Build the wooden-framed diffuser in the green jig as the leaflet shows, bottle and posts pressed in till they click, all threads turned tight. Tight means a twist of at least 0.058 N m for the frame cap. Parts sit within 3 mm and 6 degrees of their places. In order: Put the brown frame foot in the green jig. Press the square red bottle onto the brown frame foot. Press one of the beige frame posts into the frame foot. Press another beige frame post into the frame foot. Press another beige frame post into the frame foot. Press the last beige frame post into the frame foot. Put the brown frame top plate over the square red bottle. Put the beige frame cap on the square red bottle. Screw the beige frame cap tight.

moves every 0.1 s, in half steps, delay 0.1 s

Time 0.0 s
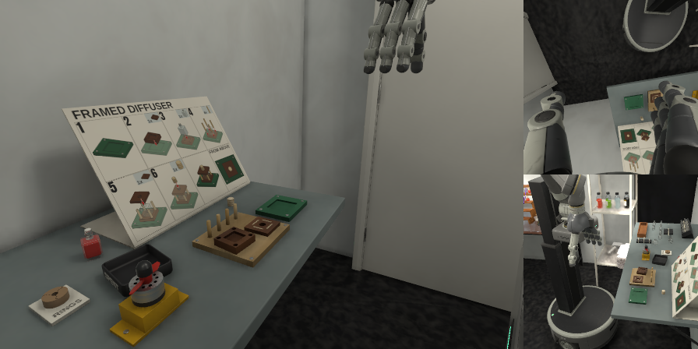C519 R573492405500600500431500427152t500408676i530590678m500590678r470590678e594409310

hold
Ri500503499r500503499
Ri500513494r500513494
Ri500520490r500520490
Ri500527483r500527483
Ri500521485r500521485
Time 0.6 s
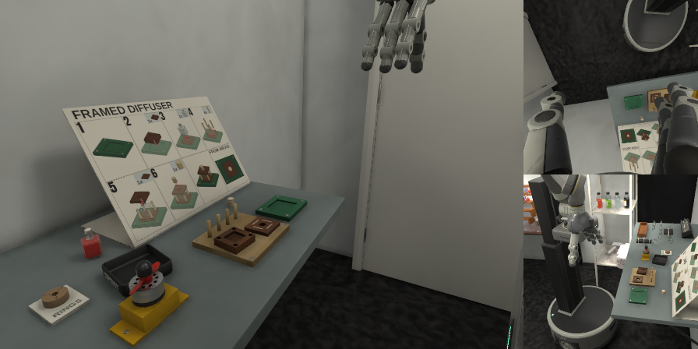C519 R573492405500600500431500427152t500408676i530606671m500590678r470606671e594409310

Ri500513489r500513489
Ri500507494r500507494
hold
Rt500501500m500499500
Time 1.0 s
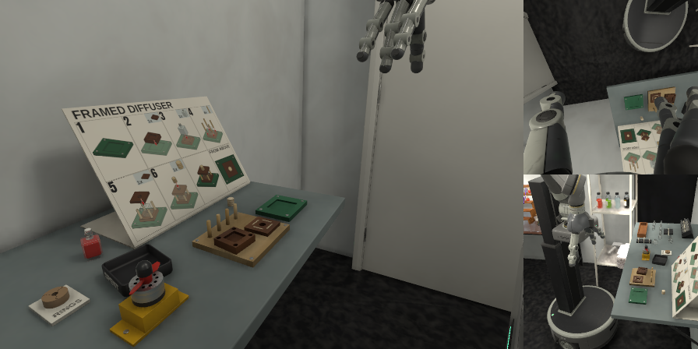C519 R573492405500600500431500427152t500407676i530624657m500590678r470624657e594409310

R489502494500506500500t500509500m500491500
R472508488500518500500t500512500m500488500
R450516478500536500500t500511499m500489499
R430522469500558500500t500509499m500490499
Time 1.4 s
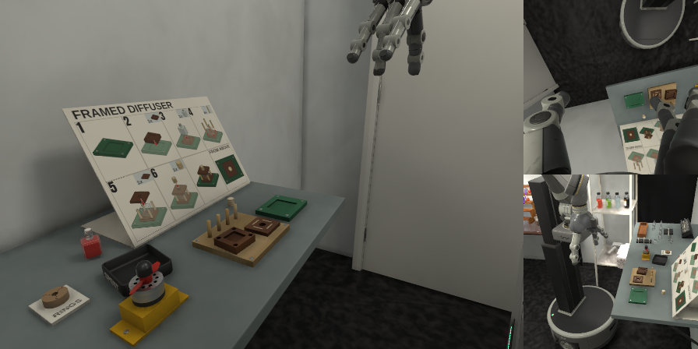C519 R569494404500600500424500435139t500417676i530625657m500579679r470625657e593408309

R417528464500568500500t500507500m500489500e447478483
R417530464500570500500t500507500m500488500e442480484
R421532466500572500500t500507500m500488500e453486488
R423534464500572500500t500507500m500488500e465492492
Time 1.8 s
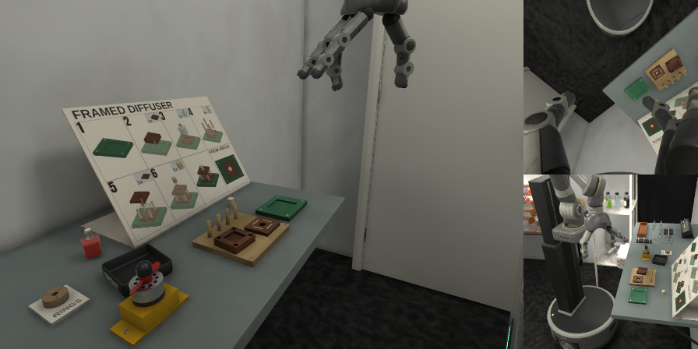C519 R551500396500600500402500482116t500426676i530625657m500565678r470625657e582404306

R423536464502572501500t500508500m500488500e470494496
R423538466502570501500t500508499m500488500
R425538467501568503500t500509500m500488500
R428540468499568502500t500509500m500489500
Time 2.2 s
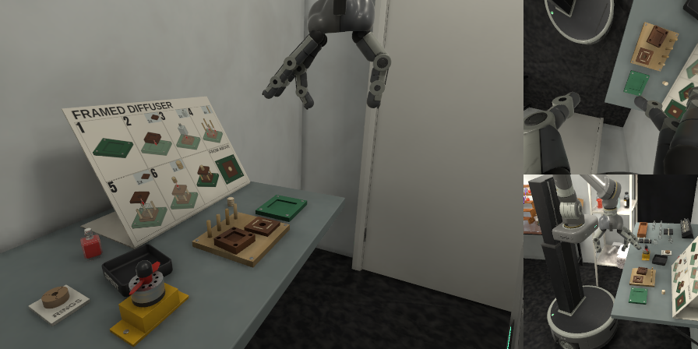C519 R534509388501600500407501537093t500435676i530625657m500551678r470625657e575403306

R430542469499568502500t500510500m500495500
R430544471501568503500t500510500m500496500
R430544469502568501500t500510500
R432544470502566501500t500510500
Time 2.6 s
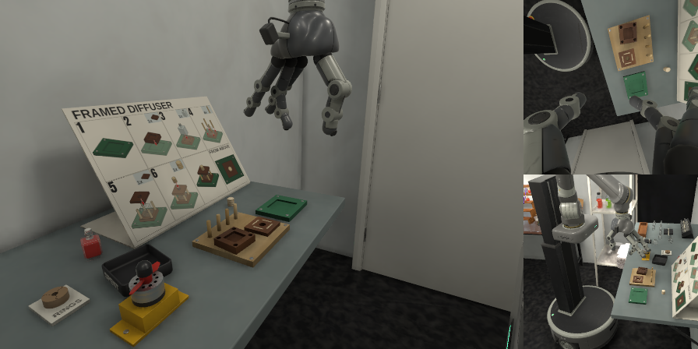C519 R518518381501600500439500579075t500445676i530625657m500543678r470625657e569403309

R436546471501566503500t500501500m500497500
R438548472499566502500t500507499i500496504m500486498r500496504
R438550472500566500500t500505500i500500501m500499500r500500501e470516530
R437554474502566501500m500504500
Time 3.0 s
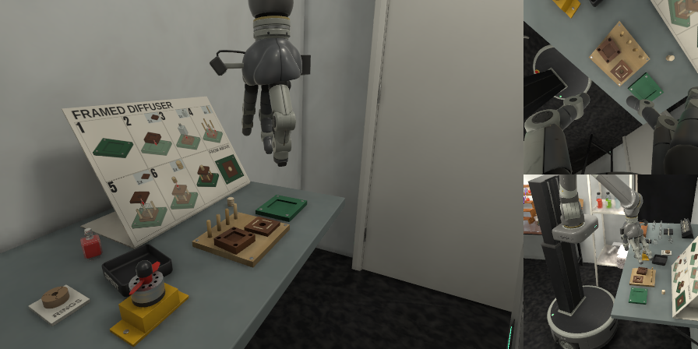C519 R504529375501600499486501599059t500452676i530624658m500535677r470624658e561406314

R439558474501568503500t500503500i500501499m500507501r500501499
R445564474501570503500
R450570478502568501500
R463562485502554501500i500502498r500502498
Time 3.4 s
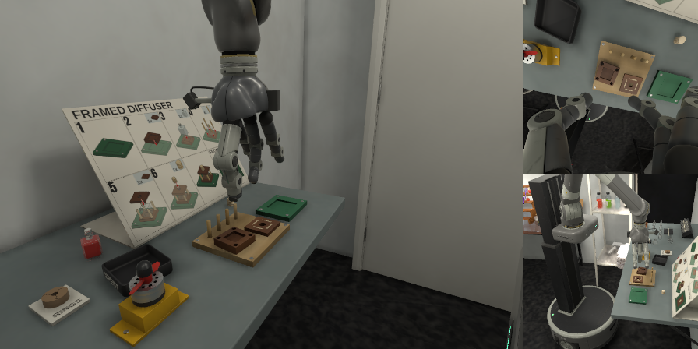C519 R491543369500600500539500592062t500456676i530623659m500541678r470623659e552410321

R482548491502536501500
R495526496501520503500
R501508498
hold
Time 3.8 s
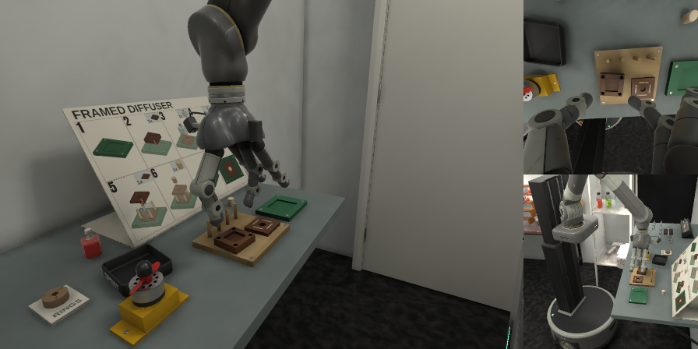C519 R487552367500600500560500580062t500456676i530623659m500541678r470623659e544414326

R500500500
hold
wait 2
R497512503
R496526505
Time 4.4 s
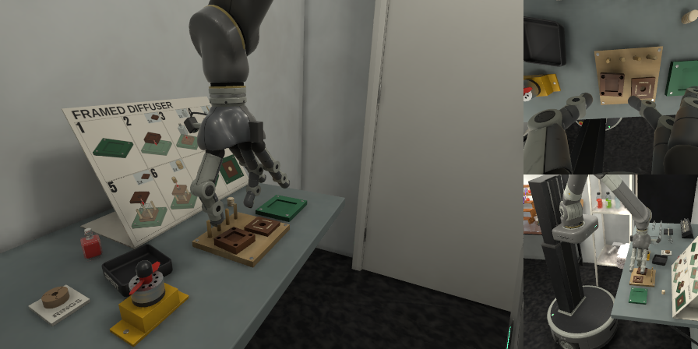C519 R487552367500600500560500580062t500456676i530623659m500541678r470623659e544414325

R495536507e491520526
R498542506501500498500e487524530
R499542502
R500540500
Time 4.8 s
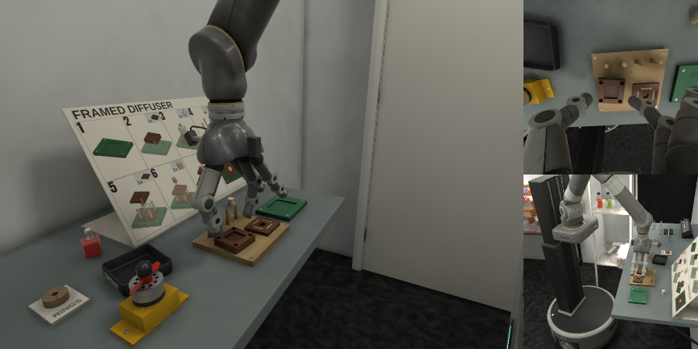C519 R486560369500600500560500580062t500456676i530623659m500541678r470623659e542419331

R500530500
R500518500
R500508500
hold
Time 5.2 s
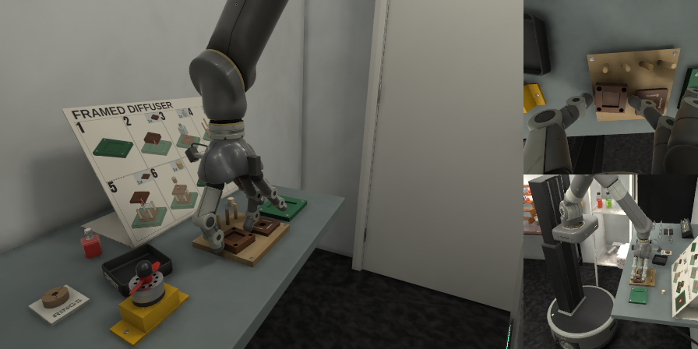C519 R486566369501600500560500580062t500456676i530623659m500541678r470623659e539422334

hold
Rt500505500i500502498m500495500r500502498
hold
Rt500505500m500495500
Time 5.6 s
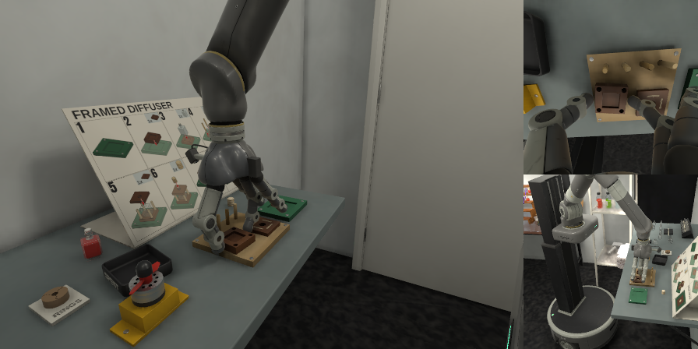C519 R486567369500600500560500580058t500458676i530622659m500539678r470622659e539422334

Rt500505500m500495500
Rt500502500m500497500
Rt500506499i500500499m500490498r500500499
Rt500510498i500496503m500483496r500496503
Rt500512497i500493505m500481495r500493505
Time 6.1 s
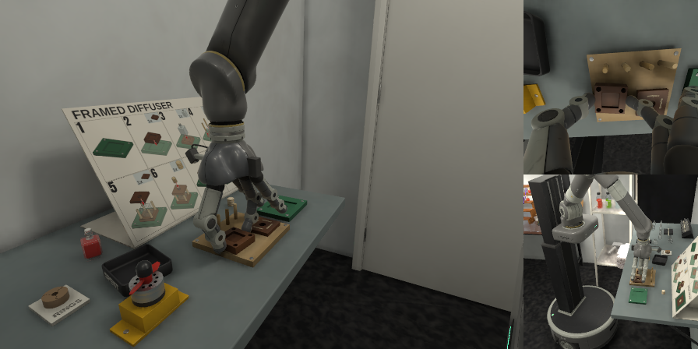C519 R486567369500600500560500580052t500461676i530620661m500536678r470620661e539422334

Rt500513497i500494505m500481495r500494505
Ri500496503r500496503
Rt500513497i500498501r500498501
hold
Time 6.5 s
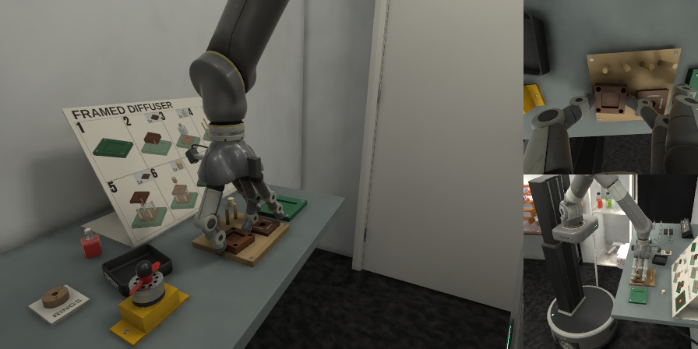C519 R486567369500600500560500580050t500461676i530610669m500535678r470610669e539422334

R503492503i500498501r500498501
R506478508i500495503r500495503
R516470527500498500500
R531472556500494500500i500495503r500495503
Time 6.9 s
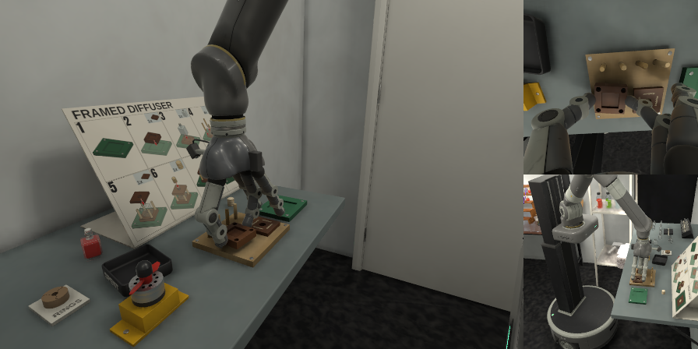C519 R487564370500600500560499580050t500461676i530606671m500535678r470606671e540421333

R544478579499494502500
R552486588497494501500
R555494591500494500500e538524537
R554500593500494500500e537528539
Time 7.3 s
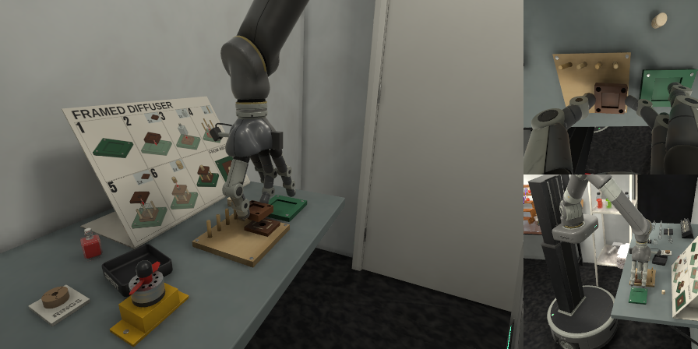C519 R497559388500600500556500583050t500462676i530603673m500535678r470603673e548422337

R553502591500494500500e530532536
R550508586500494500500e526534535
R541512570503494499500e520532533
R529516549503494499500e513526524
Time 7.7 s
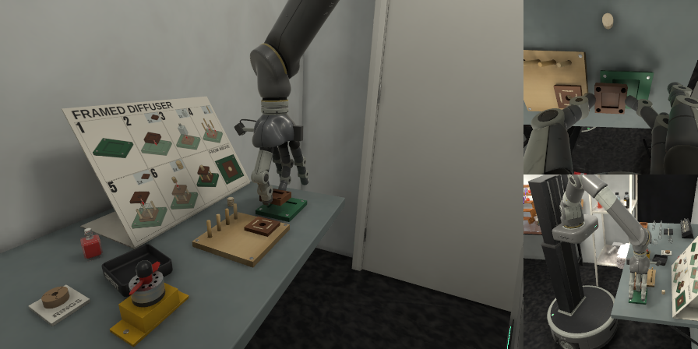C519 R509561407500600499552501586050t500462676i530602673m500535678r470602673e555429345

R514514526e504518514
R506506508e501506504
Re498498499
hold
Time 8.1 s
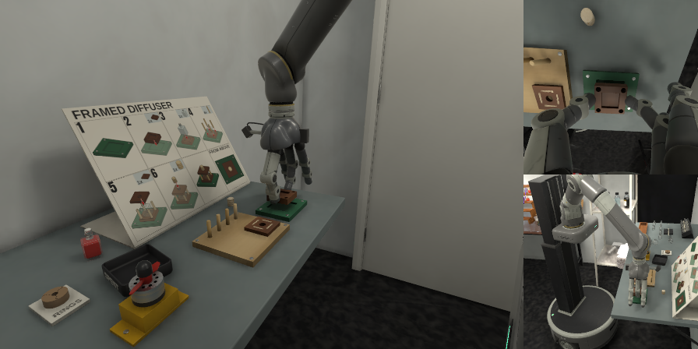C519 R512563413500600500550500587050t500462676i530602673m500535678r470602673e557433349

R500500500
hold
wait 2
R500510500506500502500
R500520500513500505500
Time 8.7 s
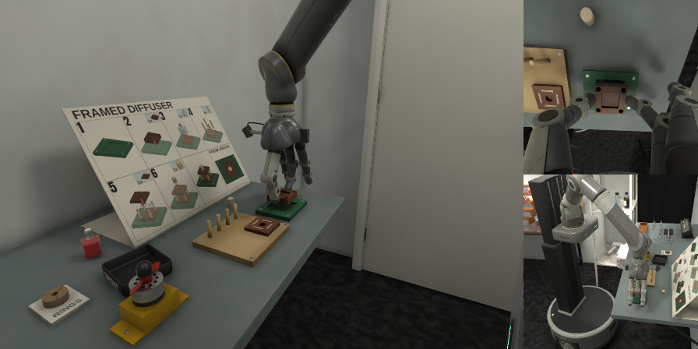C519 R512563413500600500550500587050t500462676i530602673m500535678r470602673e557433349

R501518498511500504500
R499512497508500503500
R502506494
R503502491
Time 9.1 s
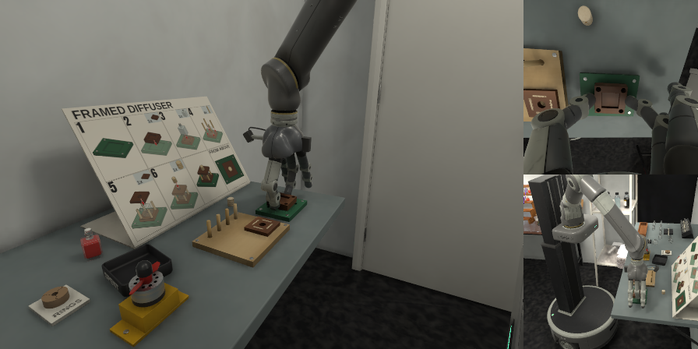C519 R511567413498600508550495587050t500462676i530602673m500535678r470602673e557432348

R502502494496500499500
R499504502492500497500
R499506504489500496500
R499508504489500496500
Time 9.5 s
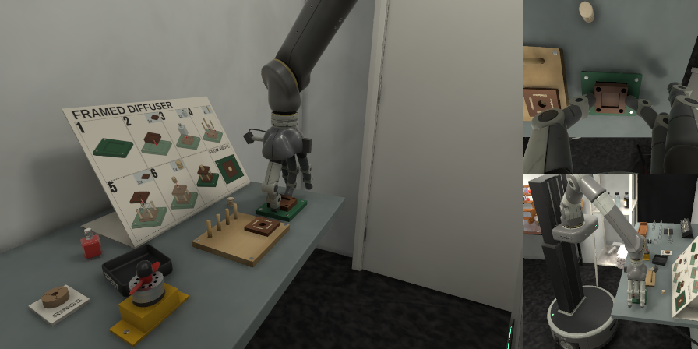C519 R512567412498600505550496587050t500462676i530602673m500535678r470602673e557433348

R499506504
hold
hold
hold
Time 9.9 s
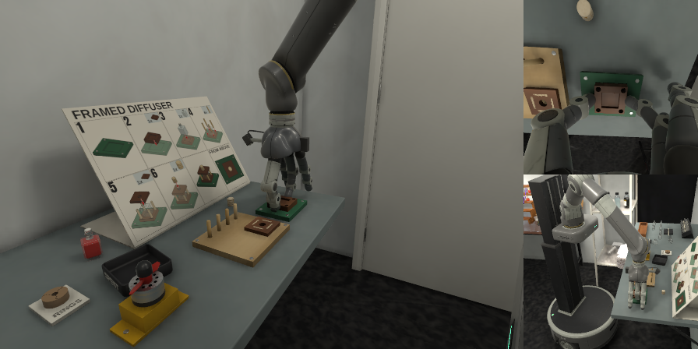C519 R512568412500600500550500587050t500462676i530602673m500535678r470602673e556435350

hold
Rt500506499m500491498
R499502502t500501500m500499500
Rt500498500m500501500
R500502500t500497500m500502500
Rt500496500m500503500
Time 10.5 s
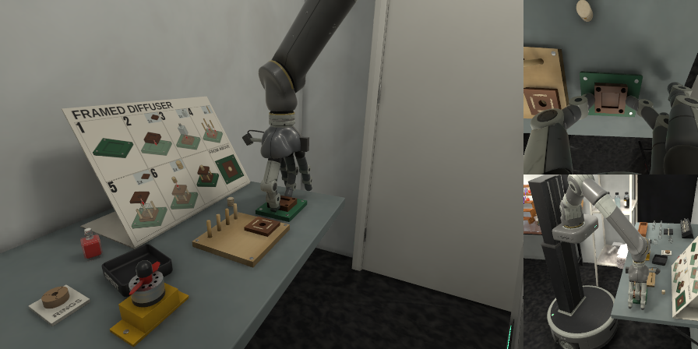C519 R512568412500600500550500587053t500460676i530602673m500536678r470602673e556435350

R500498500m500503500
R501486498t500497500m500503500
R504470495t500499500i500506496m500503500r500506496
R512450485i500513491r500513491
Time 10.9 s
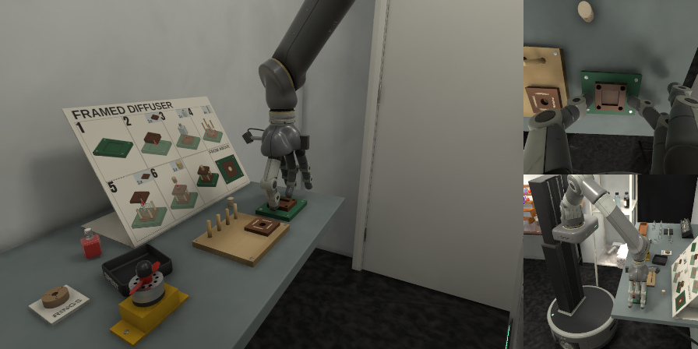C519 R512566412500600500550500587059t500457676i530603673m500539678r470603673e556434350

R514436471i500517488r500517488
R499428455i500514489r500514489
R476428443i500510492r500510492e503450448
R456440440
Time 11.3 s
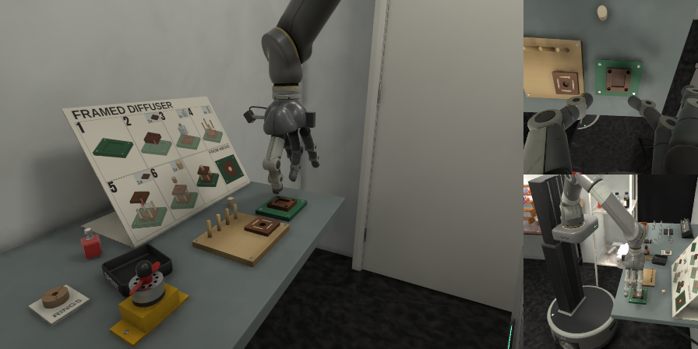C519 R512551404500600501550499587061t500457676i530620661m500541678r470620661e558424341

R447454445498498499500
R446468455496488499500i500501499r500501499
R449478463495472496500
R453484466496448494500
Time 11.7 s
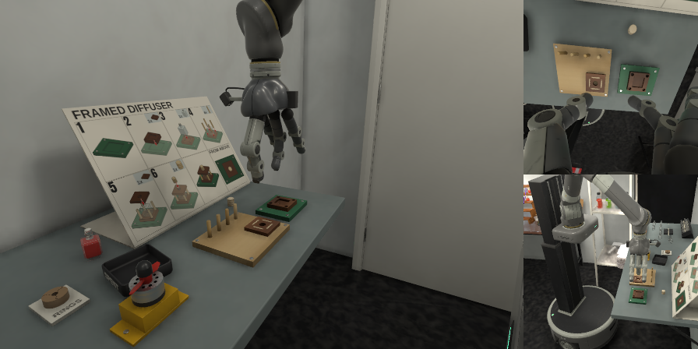C519 R501542393501600500543500590061t500457676i530624658m500541678r470624658e556417332

R450484467496428492500
R447486469499418491500e481506506
R447488469501416490500e482506504
R449490469501418490500
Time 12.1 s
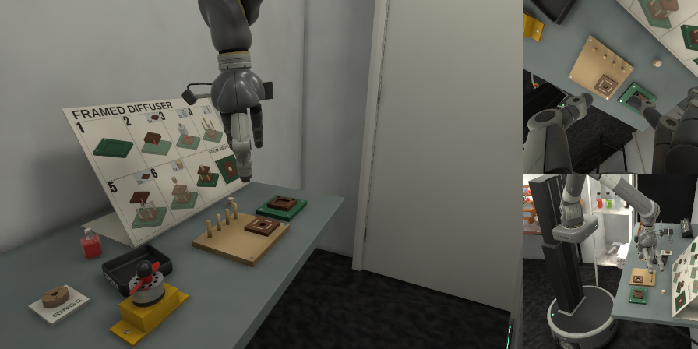C519 R490538386507600501489500599061t500457676i530624657m500541678r470624657e551417332

R447492469503418491500
R447492471505416491500
R449494471507416492500
R448494473506418494500e487498493
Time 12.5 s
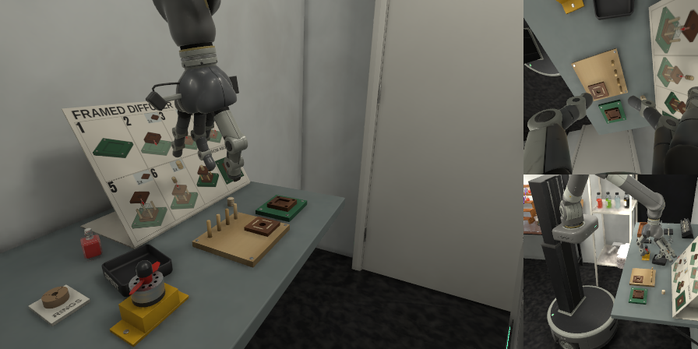C519 R479536379511599510430500572061t500457676i530624657m500541678r470624657e546418331

R448494473508418496500e493498495
R448498473510418497500e496496494
R447498475509416499500e499496496
R447498475508416501500e504498499
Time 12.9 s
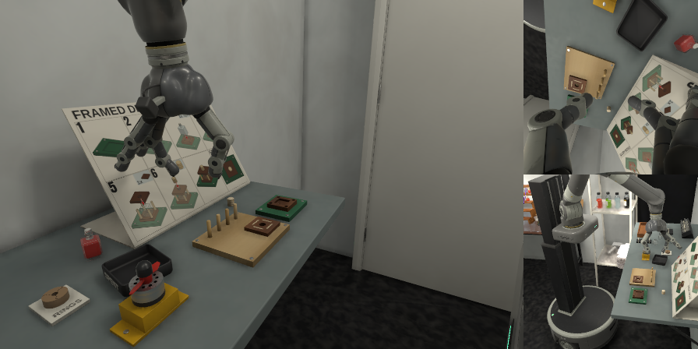C519 R467536373503598522401500514061t500457676i530624657m500541678r470624657e544417329

R449498478510420501500e508500503
R448500479509434503500
R443502480505450504500
R438504478501472503500
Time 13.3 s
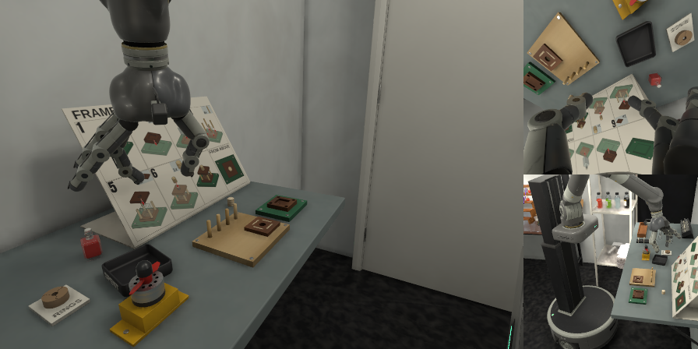C519 R454535369489596526409500459061t500457676i530624657m500541678r470624657e544417330

R431506480502490501500
R416508481
R402514482
R401520493e424554518
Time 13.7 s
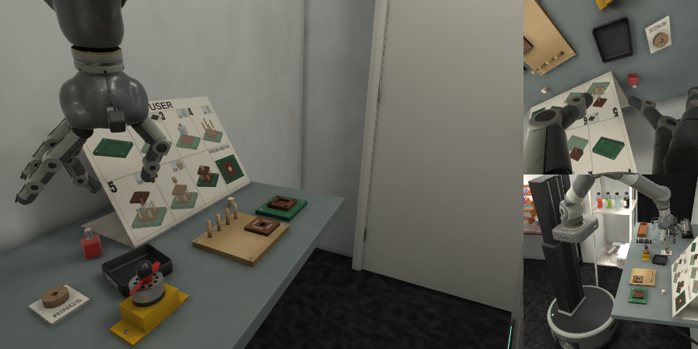C519 R437537364486596525413501451061t500457676i530624657m500541678r470624657e534423333

R406530501499500502500
R440554508
R474572508
R494564504
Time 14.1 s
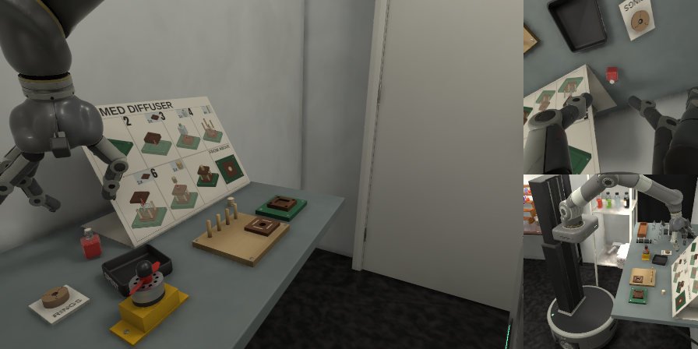C519 R420547364487596525413501451061t500457676i530624657m500541678r470624657e519435336

R502544501
R503522499
hold
R502500501
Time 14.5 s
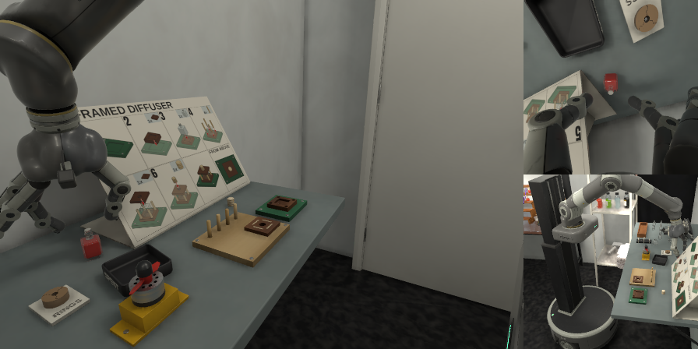C519 R420555364486596525413500451061t500457676i530624657m500541678r470624657e515440338

hold
hold
hold
R498514499500502500500t500508500m500492500
R498532499500504500500t500502500m500498500
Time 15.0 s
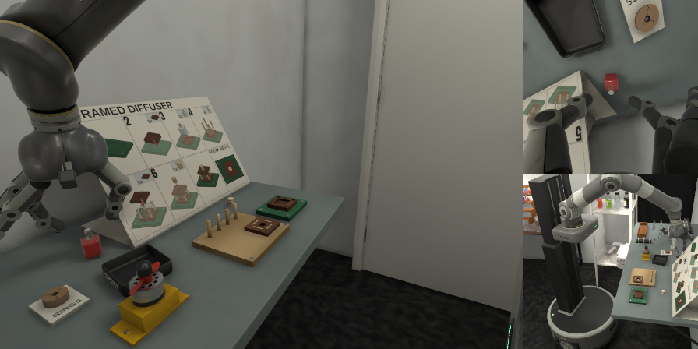C519 R420555365486596525413500451061t500457676i530624657m500541678r470624657e515440338

R498544499500504500500t500506499i500497503m500492499r500497503
R500544500t500505500i500501500m500495500r500501500e488526509
R500534500e493520508
R500524500t500504501m500497501e494512504
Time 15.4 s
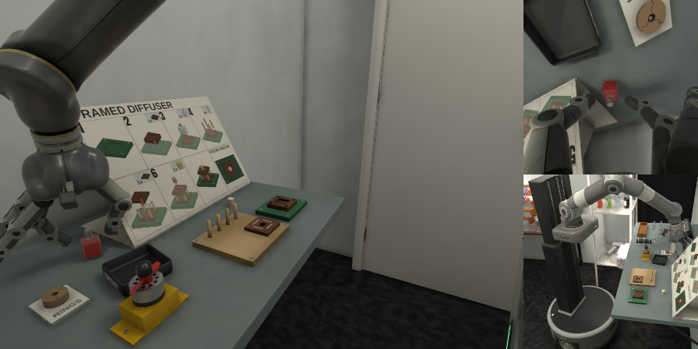C519 R420563364486596526412500453048t500462675i530624658m500534677r470624658e512445339

R500510500t500501500m500497500e497506503
R500504500t500506499i500498502m500490498r500498502
Rt500502499i500501499m500497499r500501499
Rt500501500m500502500
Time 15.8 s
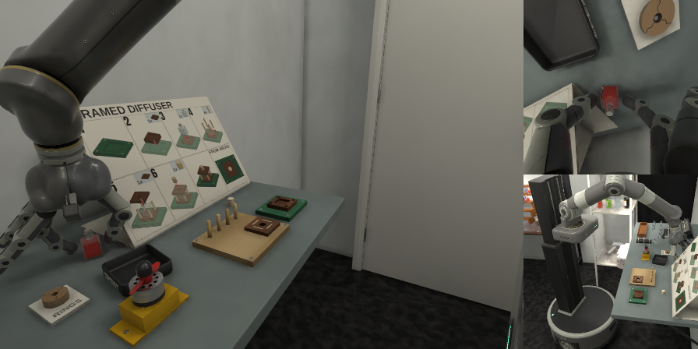C519 R420567365486596526412500453039t500466676i530623658m500529677r470623658e511447340

Rm500505501
Ri500502498m500503501
Rt500503501m500497501
Rt500504500
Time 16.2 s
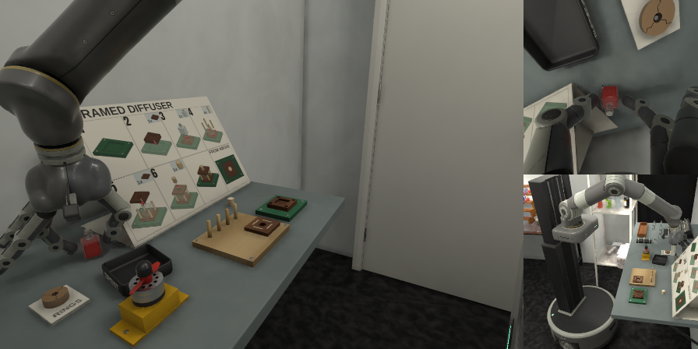C519 R419567365486596526412500453040t500467676i530623659m500530678r470623658e511447340

Rt500505500i500502498m500495500
Rt500505500m500495500
Rt500505500m500495500
Rt500505500m500495500
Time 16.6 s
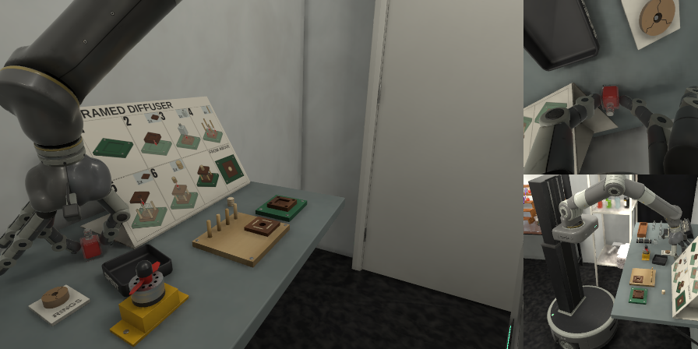C519 R419567365486596526412500453029t500472676i530622659m500525678r470623658e511447340

Rt500504499i500502498m500493498r500501499
Rt500513496i500499501m500479492r500498501
Rt500521491i500496504m500467484r500495505
Rt500524490i500493506m500464482r500492506
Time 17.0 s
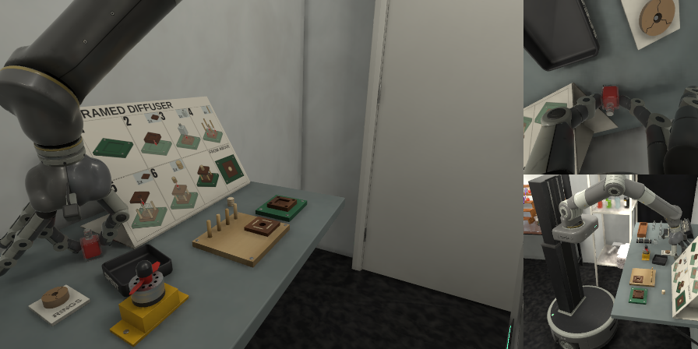C519 R419567365486596526412500453025t500474676i530621661m500522678r470620661e511447340

Rt500525490i500491507m500463482r500493506
Rt500524490i500492506r500492506
Ri500494504r500492505
Rr500493504
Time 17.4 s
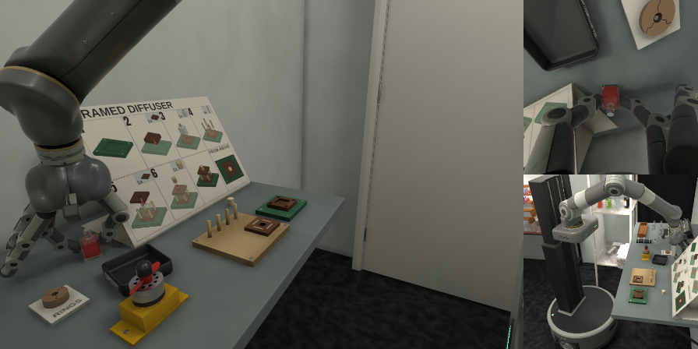C519 R419567365486596526412500453023t500475675i530611668m500522678r470611668e511447340

R500496500i500496502r500495503
R500482500i500495503r500494503
R507466498i500494504r500494503
R530456494i500494503
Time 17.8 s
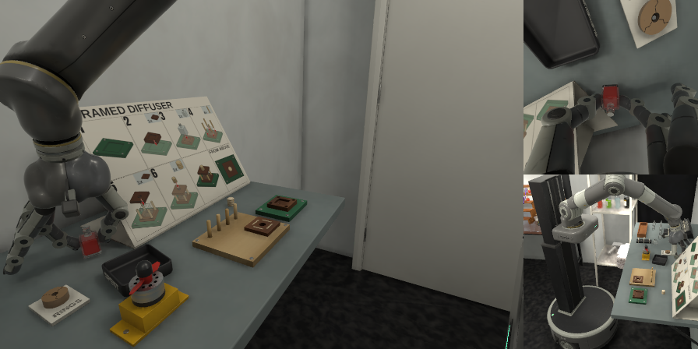C519 R420564364486596526412500453023t500475675i530606671m500522678r470602673e512446340

R557452488500498500500i500497502r500495502
R582456497500494500500
R597464509500492500500i500498501r500495502e583444500
R602472517498490499500i500499500e589452502
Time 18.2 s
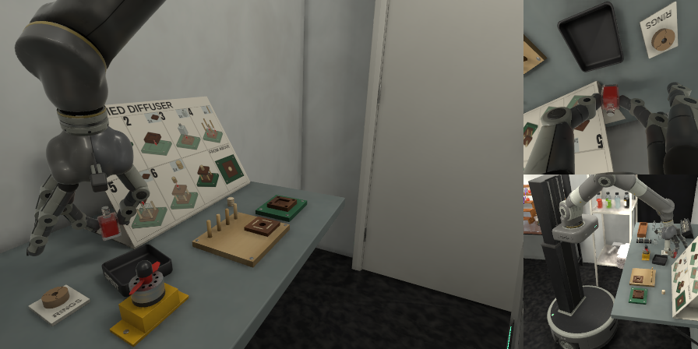C519 R434555363485595526413500450023t500475675i530602674m500522678r470597675e523434338

R601478525499488497500e587458499
R601484532499486497500i500499500e585464498
R601488533498486499500i500497501e584470498
R599490537500488500500e584476498
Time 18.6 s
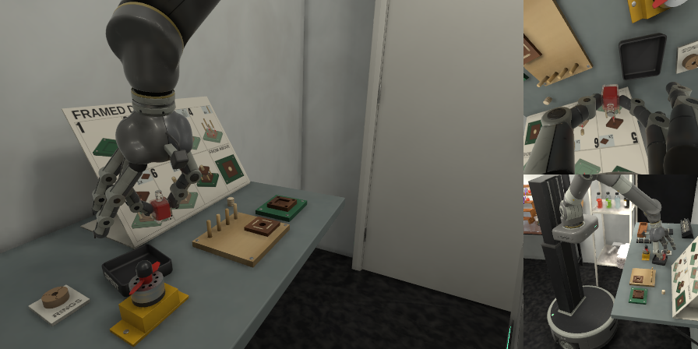C519 R456550369483596524419500442023t500475675i530600674m500522678r470594676e542424337

R598492541501488498500i500496501
R597494545499488497500
R595496549498488499500
R595500550500488500500
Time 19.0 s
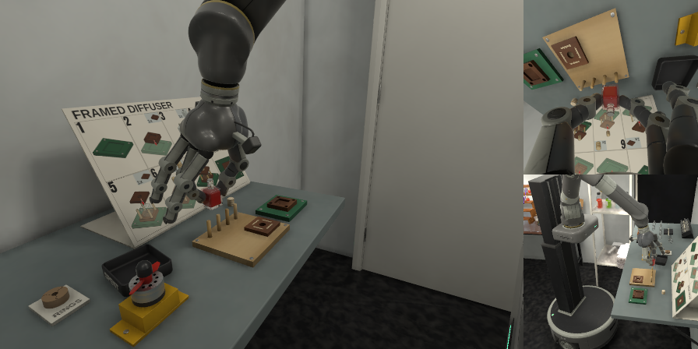C519 R478548378481596522425500434023t500475675i530595676m500522678r470594676e560419336

R593504550500488500500
R590506553498488499500e581522510
R588508558498488499500e582530514
R585512566500488500500e573534515
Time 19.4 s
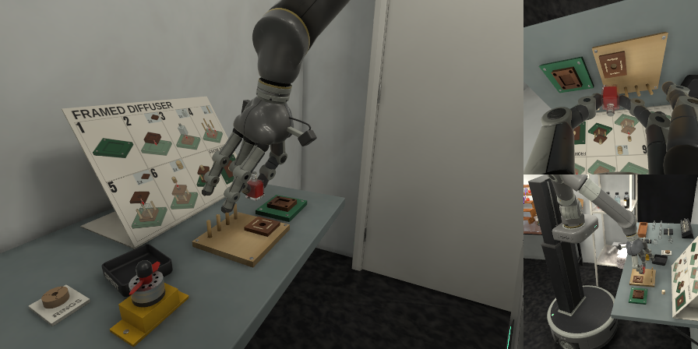C519 R498549390479596520431500427023t500475675i530595676m500522678r470594676e578421337

R576518567500488500500e563540520
R556528571500488500500e546550531
R534536571501488498500e527554539
R507534553503492499500
